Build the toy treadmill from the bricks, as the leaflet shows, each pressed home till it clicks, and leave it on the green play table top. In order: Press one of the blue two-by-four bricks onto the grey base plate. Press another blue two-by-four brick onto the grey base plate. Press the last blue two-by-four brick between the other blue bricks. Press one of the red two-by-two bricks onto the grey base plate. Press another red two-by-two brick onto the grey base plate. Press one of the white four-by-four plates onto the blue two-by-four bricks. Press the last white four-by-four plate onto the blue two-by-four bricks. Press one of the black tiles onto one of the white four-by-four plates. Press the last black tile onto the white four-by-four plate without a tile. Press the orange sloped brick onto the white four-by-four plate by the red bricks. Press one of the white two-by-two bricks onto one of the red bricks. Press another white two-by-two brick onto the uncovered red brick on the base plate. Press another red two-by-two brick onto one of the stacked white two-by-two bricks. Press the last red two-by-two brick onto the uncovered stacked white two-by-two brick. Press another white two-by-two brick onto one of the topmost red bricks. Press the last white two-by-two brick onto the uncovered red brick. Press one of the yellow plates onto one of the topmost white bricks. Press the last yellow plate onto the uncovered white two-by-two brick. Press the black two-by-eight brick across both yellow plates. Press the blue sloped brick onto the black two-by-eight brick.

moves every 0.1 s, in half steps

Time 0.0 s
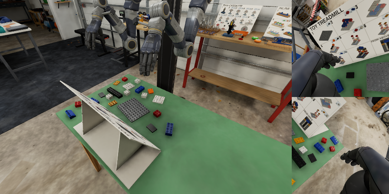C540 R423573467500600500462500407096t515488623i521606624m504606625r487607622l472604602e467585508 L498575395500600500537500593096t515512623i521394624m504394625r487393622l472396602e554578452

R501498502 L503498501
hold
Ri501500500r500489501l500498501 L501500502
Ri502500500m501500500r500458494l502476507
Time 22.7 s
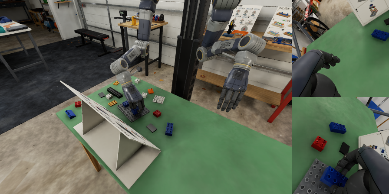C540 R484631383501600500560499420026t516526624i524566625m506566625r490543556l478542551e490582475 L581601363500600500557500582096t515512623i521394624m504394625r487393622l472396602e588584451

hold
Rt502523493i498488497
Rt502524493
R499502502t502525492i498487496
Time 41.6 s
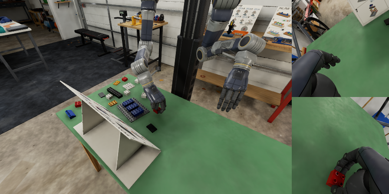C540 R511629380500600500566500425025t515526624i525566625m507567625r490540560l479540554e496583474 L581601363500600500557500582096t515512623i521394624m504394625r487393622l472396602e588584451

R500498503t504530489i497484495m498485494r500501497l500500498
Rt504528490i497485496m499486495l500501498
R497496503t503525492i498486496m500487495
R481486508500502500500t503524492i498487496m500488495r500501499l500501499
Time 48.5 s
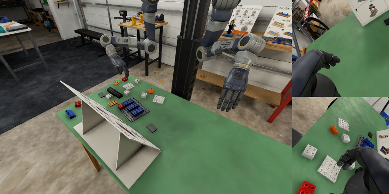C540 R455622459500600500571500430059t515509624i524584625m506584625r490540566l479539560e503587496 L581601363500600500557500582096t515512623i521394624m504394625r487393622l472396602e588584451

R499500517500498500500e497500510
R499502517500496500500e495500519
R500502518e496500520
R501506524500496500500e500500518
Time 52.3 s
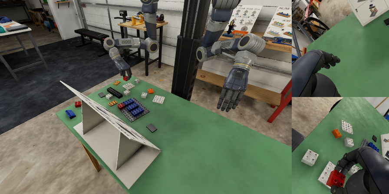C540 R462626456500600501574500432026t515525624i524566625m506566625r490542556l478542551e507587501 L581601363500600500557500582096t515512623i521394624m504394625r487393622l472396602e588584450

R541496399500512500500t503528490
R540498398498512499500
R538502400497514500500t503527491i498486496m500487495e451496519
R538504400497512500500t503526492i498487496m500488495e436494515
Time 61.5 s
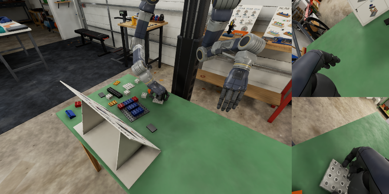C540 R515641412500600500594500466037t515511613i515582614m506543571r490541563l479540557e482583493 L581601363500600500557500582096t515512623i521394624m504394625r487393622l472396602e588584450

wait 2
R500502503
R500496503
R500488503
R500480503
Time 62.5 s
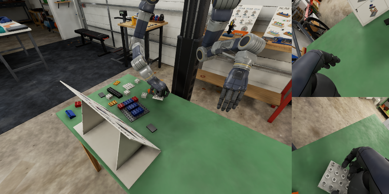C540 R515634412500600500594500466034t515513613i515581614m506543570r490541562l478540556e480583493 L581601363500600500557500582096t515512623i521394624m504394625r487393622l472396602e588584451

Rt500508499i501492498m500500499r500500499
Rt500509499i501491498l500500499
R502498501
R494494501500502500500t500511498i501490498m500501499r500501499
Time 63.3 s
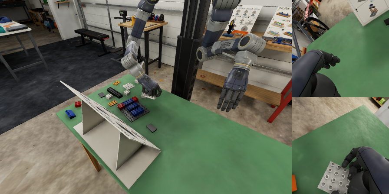C540 R501628407504600508587500451035t515513613i516581614m506544567r490541560l479541554e475580490 L581601363500600500557500582096t515512623i521394624m504394625r487393622l472396602e588584451

R377482464520546488500t501515497i501485496m500500499r499500499l500500499
R381490465519544487500
R396500469513538487500t501517497i502484496r500500499e457470470
R418508477510528490500
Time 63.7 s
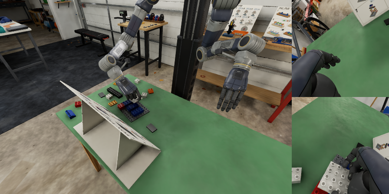C540 R477627400518597517568500427035t515513613i515581614m506544567r490541559l478541554e465574484 L581601363500600500557500582096t515512623i521394624m504394625r487393622l472396602e588584451

R445520486507518495500t501518496i503482495m500500499r500501499l500500499
R469522493503510497500
R488514498t501520495i503481494m500500499r500501499
hold
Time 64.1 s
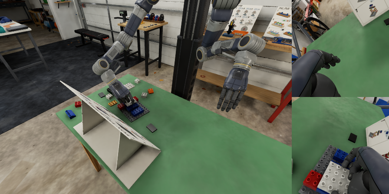C540 R471630399522596518563500423034t515513613i516581614m506544566r490542558l478541553e462572480 L581601363500600500557500582096t515512623i521394624m504394625r487393622l472396602e588584451

Rt501521495i502479494m500500499r500500499
hold
R500500503t502523494i503478493m500500498r500500499l500501499
R499506502500502500500
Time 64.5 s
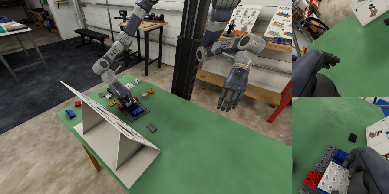C540 R471630399522596518564500423035t516513613i515581614m506544564r490542558l478541552e462572480 L581601363500600500557500582096t515512623i521394624m504394625r487393622l472396602e588584451

R499510502t501525493i504476492m500501499r500501499
R502510501502502501500
R502508501
hold
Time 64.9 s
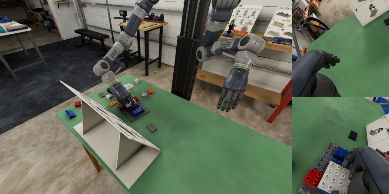C540 R471633399521596519562501422035t515513613i516581614m506545563r490543557l478542552e463572480 L581601363500600500557500582096t515512623i521394624m504394625r487393622l472396602e588584451

hold
Rt501517497i502484496r500500499
Rt500504500i500496500r500500499
Rt500499502i500501502r500500501
Rt500497504i500503504r500500501
Rt500497505i500503505
Rt499498503
Ri500500502
hold
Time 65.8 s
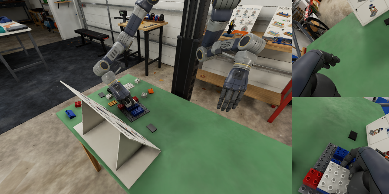C540 R471633399521596519562501422040t515509618i516584619m506545563r490543557l478542552e463572480 L581601363500600500557500582096t515512623i521394624m504394625r487393622l472396602e588584451

R502500501t499500501
R502494501
R500488503
R500482503
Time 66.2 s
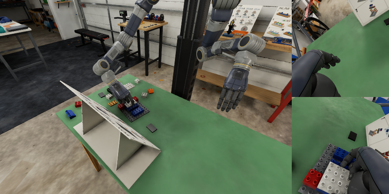C540 R471631399521596519562502422040t514509619i516584620m506545563r490543557l478542552e463572480 L581601363500600500557500582096t515512623i521394624m504394625r487393622l472396602e588584451

R502480501t501499500i500501500m500499504r500498502l500499501
R502486501t501499499m500500506r500498504l501498505
Rt501499499m500500506r500500504l500499504
Rt500499499i499501499m500500505r500500504l500500502
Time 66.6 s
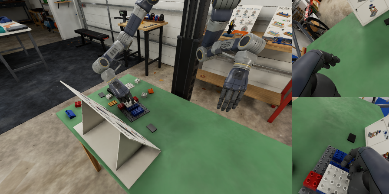C540 R471629399521596519562501422041t515509618i516585620m506545569r490541561l478540556e462572480 L581601363500600500557500582096t515512623i521394624m504394625r487393622l472396602e588584451

Rm500499504l500500502
R502500501497500503500t500503495i500495491m500499504r500498504l501499504
R503504503491500508500t501512488i501489488
R503506505484500516500i501489491
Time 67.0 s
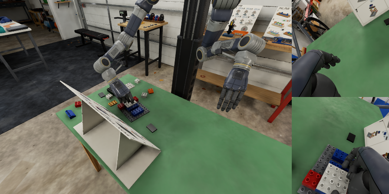C540 R471629398519597516562501422032t515514613i516578611m506544574r490540565l479539559e463573482 L581601363500600500557500582096t515512623i521394624m504394625r487393622l472396602e588584451

R505506507484500520500t501507495i500498498
R505506507484500520500t500505498i501494498m500500499r500501499l500500499
R505508504485500519500t501503499i501497499m501500500r500501500l501500500
R503508503484502516500t500504498i501493497m500500499r500500499l500500499
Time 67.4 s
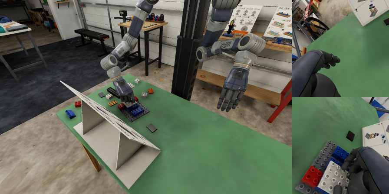C540 R471631399503600502562500421019t517523606i517571607m507544574r490540565l479539559e469578490 L581601363500600500557500582096t515512623i521394624m504394625r487393622l472396602e588584451

R503510503t500497500i500501501r499500500l501500500
R502510501497500503500t500498500m500500501r500500501l500500501
R502508501t500499501m500500501r500500501l500500501
R500508503
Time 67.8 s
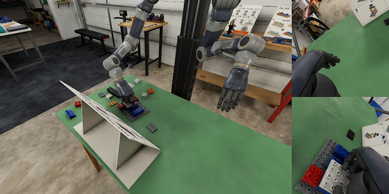C540 R471633399500600500562500421020t516522606i517571607m506544574r490540566l479539560e472579492 L581601363500600500557500582096t515512623i521394624m504394625r487393622l472396602e588584451

R502510504
R503514505502500501500
R502518507e496498502
R502522507
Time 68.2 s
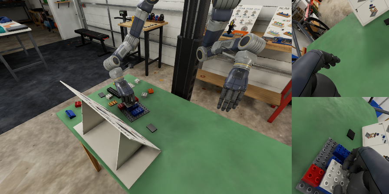C540 R471634399500600499561499421020t516522606i517572606m506544574r490540566l479539560e471579492 L581601363500600500557500582096t515512623i521394624m504394625r487393622l472396602e588583451

R504524508504500501500
R504528508i499501502
R504532508t501502500i500499501m500500499l500500499
R504536511504498501500t501504500i500496501m500500497r500500497l500500498
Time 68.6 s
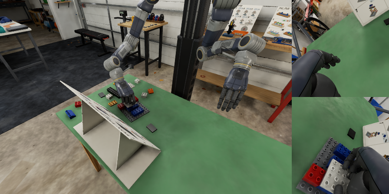C540 R471635399499600500561500421020t516523605i517572605m506544574r490540566l479539559e471579492 L581601363500600500557500582096t515512623i521394624m504394625r487393622l472396602e588583451

R505540512t501507500i501493501l501500497
R507540511506498502500t501510499i501491500m500500497r500500497
R508540509511500506500m500500497r500500497l501501497
R509538508514500509500t502508501i500495502m500500497r500500497
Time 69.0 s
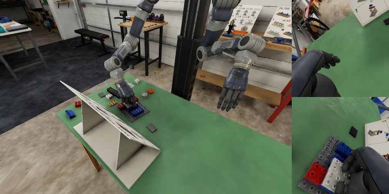C540 R471636399497600503561504421008t516530602i519563601m506544569r490540562l479540556e471578491 L581601364500600500557500582096t515512623i521394624m504394625r487393622l472396602e588583451

R508536506515498510500t502502503i500500504m500500497r500500497l500500498
Rt501497503i499504506m500500497r500500497l500500498
R503536515499498494500t500496502i498506506m500500497l500500498
R502536517490498487500t500495503i498508507r500501498l500501498
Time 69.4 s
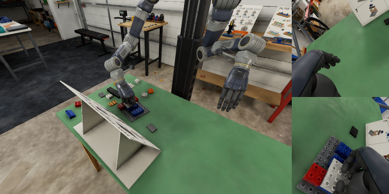C540 R471636399498600501561502421007t516531602i519562601m506544566r490540558l479540553e470578490 L581601363500600500557500582096t515512623i521394624m504394625r487393622l472396602e588584451

R502534517489500488500t500494503r499502500l500501500
R503530513494500492500t501493505i498507506m500500502r499501501l500500501
R502522507503498500500t501492505m500500503r500500503l500500502
R503510503511498506500m500500504r500500503l500499503
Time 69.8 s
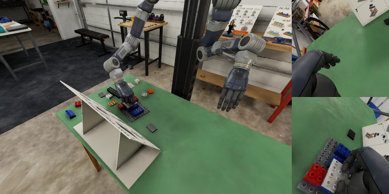C540 R471635399502600497561497421008t515531601i518564603m506544567r490541559l478540554e472579492 L581601363500600500557500582096t515512623i521394624m504394625r487393622l472396602e588584451

R500496500t502492505i499506504m500500503r500500503
R500480500m500500503l501499502
R502458501498500499500i499507503r500499502l501500502
R502452501t499497501m500500504r500500502l500500502
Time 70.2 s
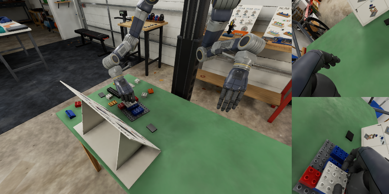C540 R471629399500600500562500421018t517524606i517571607m506543571r490541563l479539557e471579492 L581601363500600500557500582096t515512623i521394624m504394625r487393622l472396602e588584450

R500472503r500500502l500500502
R500492503t500499500r500500502
hold
Rr500500501l500500501
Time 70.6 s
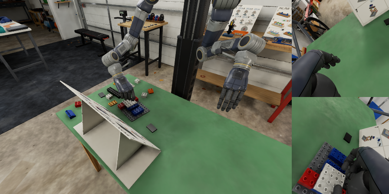C540 R471627399500600500562500421020t517523606i517571607m506543574r490541565l479539559e470578492 L581601363500600500557500582096t515512623i521394624m504394625r487393622l472396602e588584451

hold
Rt500498500i500502501
R500494516t498490504i498510505
R497486539t498489507i498511507e511508530
R494490567500498500500
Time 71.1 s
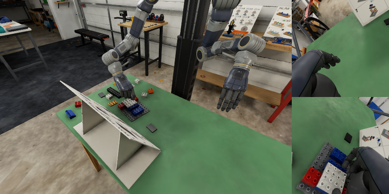C540 R471626403500600500562500421032t515514611i515580612m506543574r490541566l478539560e472579495 L581601363500600500557500582096t515512623i521394624m504394625r487393622l472396602e588584451

R489500592500496500500
R487508604500494500500t499499501
R488512606502494501500t500499500
R488516606503494500500
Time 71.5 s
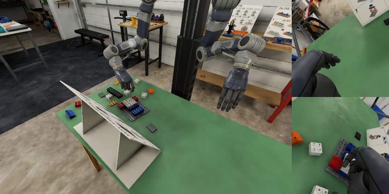C540 R468627424500600499564499423037t515511614i515583614m506543574r490541566l478539560e489585505 L581601363500600500557500582096t515512623i521394624m504394625r487393622l472396602e588584451

R489518605503492500500
R489520595
R491518583503494500500
R495518566
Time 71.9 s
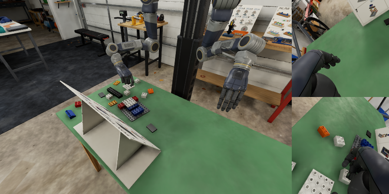C540 R465631444500600499567499426038t515510613i515583614m506543574r490541566l478539560e509587500 L581601363500600500557500582096t515512623i521394624m504394625r487393622l472396602e588584450

R498518547
R498514527
hold
hold
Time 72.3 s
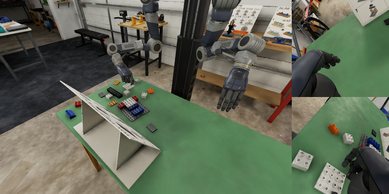C540 R464634450500600500568500427038t515510613i515583614m506543574r490541566l478539560e512587497 L581601363500600500557500582096t515512623i521394624m504394625r487393622l472396602e588584450

hold
R502516501
R503530503
R502530501
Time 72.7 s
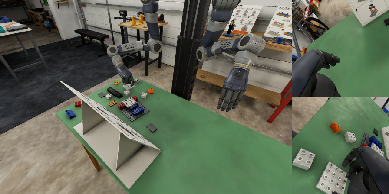C540 R465636450500600500568500427038t515510613i515583614m506543574r490541566l478539560e512586496 L581601363500600500557500582096t515512623i521394624m504394625r487393622l472396602e588584450

R502522501
R502518501
R502514501
R502508501
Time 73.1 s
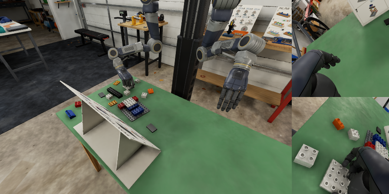C540 R465641450500600500568500427038t515510613i515583614m506543574r490541566l478539560e513586496 L581601363500600500557500582096t515512623i521394624m504394625r487393622l472396602e588584450

hold
hold
Rt501507499i501493499m500500499l501500499
Rm500500498r500500498l501500498
hold
Rt500505500m500500498r500500498
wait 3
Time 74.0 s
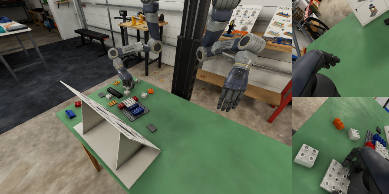C540 R465641450500600500568500427036t515511613i515582613m506544571r490541563l479539558e513586496 L581601363500600500557500582096t515512623i521394624m504394625r487393622l472396602e588584450

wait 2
R500500500
R500492500
R500484503
R500474503t500505499r500500499l500500499
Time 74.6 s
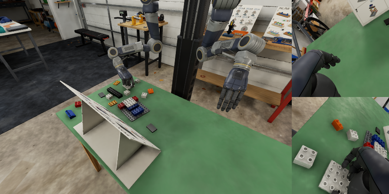C540 R465639450500600500568500427034t515513613i516581614m506544571r490541563l479539558e513586496 L581601363500600500557500582096t515512623i521394624m504394625r487393622l472396602e588584450

R502464501i500495499m500500499
R502470501t500506499i500494499
R502484501t500507499i500493499m500500499r500500499l500500499
Rt500508499i501492499m500500499
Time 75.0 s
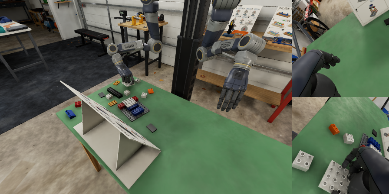C540 R465634450500600500568500427034t515513613i515581614m506544570r490540562l479539556e512586496 L581601363500600500557500582096t515512623i521394624m504394625r487393622l472396602e588584450

hold
Rt501510499i502490498m500500499r500501499l500501499
R493494489500506500500
R483482468500516500500t500511498i501489497m500500498r500501499
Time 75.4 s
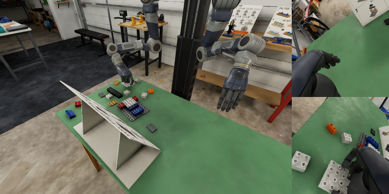C540 R464633449500600500567500425034t515513613i516581614m506544569r490541561l478540555e511587497 L581601363500600500557500582096t515512623i521394624m504394625r487393622l472396602e588584450

R475476438501534498500t500512498i501488497r500500499l501500499
R471476412500554497500
R479480400500564497500t501514497i502486496r500500499
R490482401501568496500
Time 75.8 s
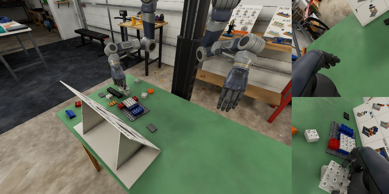C540 R459628429503600502531501405034t515513613i515581614m506544567r490541560l479540554e501587504 L581601363500600500557500582096t515512623i521394624m504394625r487393622l472396602e588584450

R502486406498570496500t501515497i502484496m500501499r500501499l500500499
R511488411498570496500
R522490417500568497500t501517496i502483495m500500499r499501499
R527492423498566499500
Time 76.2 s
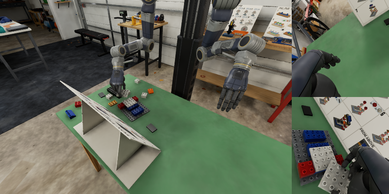C540 R461626412507600501486502401035t516513613i516581614m506544567r490542559l479540554e498586503 L581601363500600500557500582096t515512623i521394624m504394625r487393622l472396602e588584451

R536494428496564499500t500519496i502481495m500500499r500500499l500501499
R545498433496560499500e479500478
R550500435497556497500t501520495i503480494m500500499r500500499e472498464
R558502439497552497500
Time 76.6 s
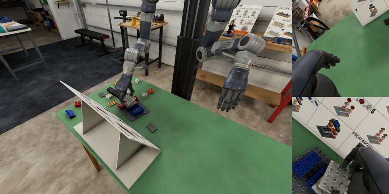C540 R472626395508600495441501419035t515513613i516581614m506544565r490542558l478541553e492586498 L581601363500600500557500582096t515512623i521394624m504394625r487393622l472396602e588584450

R561506444496548499500t501522495i503478493m500500499r500501499l500500499
R554514459496536499500
R540518476496524499500t501523494i502477492m500501499r500500499
R522514489497514500500
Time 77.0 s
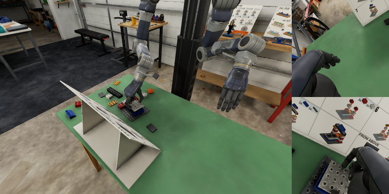C540 R482629387507599491424500436035t515513613i515581614m506545564r490543557l478541552e486584488 L581601363500600500557500582096t515512623i521394624m504394625r487393622l472396602e588584450

Rt502525494i504476492m500500499r500500499
hold
hold
R497504503
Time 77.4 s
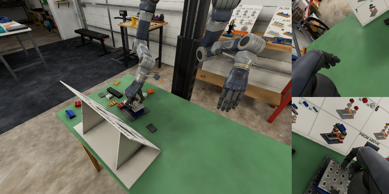C540 R482630387507599491423499436035t516513613i516581614m506545563r490543557l478541552e486584487 L581601363500600500557500582096t515512623i521394624m504394625r487393622l472396602e588584451

R496508502
R499510502501500498500
R500512503
R500510503
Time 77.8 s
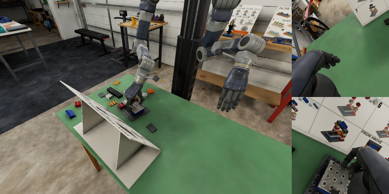C540 R482632387507599491423500436035t516513613i516581614m506545563r490543557l478541552e486584487 L581601363500600500557500582096t515512623i521394624m504394625r487393622l472396602e588584450

R500508503
R499504504
R498504506
hold
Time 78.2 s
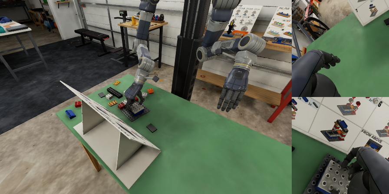C540 R481633387507599491423500436035t516513613i516581614m506545563r490543557l478541552e486584487 L581601363500600500557500582096t515512623i521394624m504394625r487393622l472396602e588584450

hold
R498502506500502500500
R496502507
R496504505500502500500
R500506503
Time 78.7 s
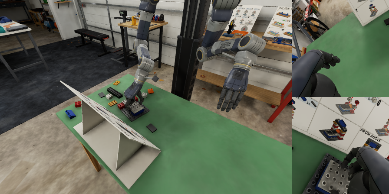C540 R481633388507599491422500437034t516513613i516581614m506545563r490543557l478541552e487584488 L581601363500600500557500582096t515512623i521394624m504394625r487393622l472396602e588584450

R500506503
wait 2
Rt501513498i501487497
Rt500501500i500500501
Rt500499502i500502503
Rt500498504i500503505
Rt500497505i500503505
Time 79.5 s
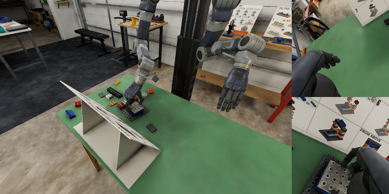C540 R481633388507599491422500437037t516512615i516583617m506545563r490543557l478541552e487584488 L581601363500600500557500582096t515512623i521394624m504394625r487393622l472396602e588584450

Rt499498504i500501503
Rt498500502
Rt499501501
R500494503
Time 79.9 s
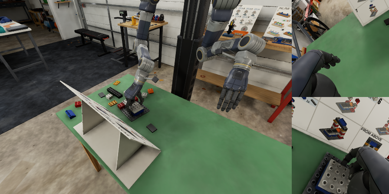C540 R481634388507599491422500438041t515509619i516585620m506545563r490543557l478541552e487584488 L581601363500600500557500582096t515512623i521394624m504394625r487393622l472396602e588584450

R500488503t500501500
R500482500t500502500
R500476500i501498500
R500480503t501500500i500499500m500499502r500499502l500500501
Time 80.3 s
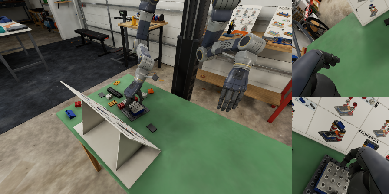C540 R481630388507599491422500438039t515510619i517584620m506545563r490543557l478541552e486584488 L581601363500600500557500582096t515512623i521394624m504394625r487393622l472396602e588584450

R500490503t500498500i499501500m500499506
Rt500497499m500500506r500498506l501498505
Ri499502499m500500506r500500504l500499504
Rm500500505r500500503l500500502
